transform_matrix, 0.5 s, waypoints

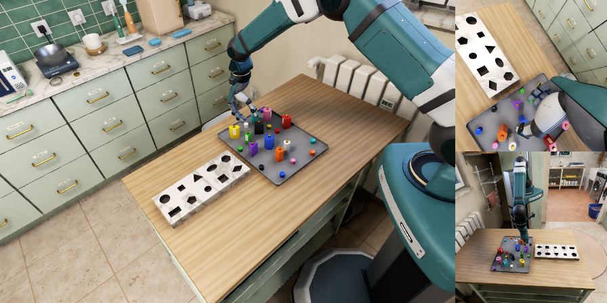R 452 -414 950, -49 35 -80, 66 -44 -60, 54, tips 15 12 124, 21 81 126, 4 81 125. Base. Camera 438 335 1550, 9 -69 -72, -100 -4 -9
matrix: 0.566 0.664 -0.488 0.452 0.824 -0.444 0.353 -0.414 0.018 -0.602 -0.798 0.950; gripper: 0.054; thumb: 0.015 0.012 0.124; index: 0.021 0.081 0.126; middle: 0.004 0.081 0.125
base: 0.000 0.000 0.000

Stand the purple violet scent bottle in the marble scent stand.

matrix: 0.566 0.663 -0.489 0.452 0.824 -0.444 0.352 -0.414 0.016 -0.603 -0.798 0.862; index: 0.022 0.081 0.126; middle: 0.004 0.082 0.125
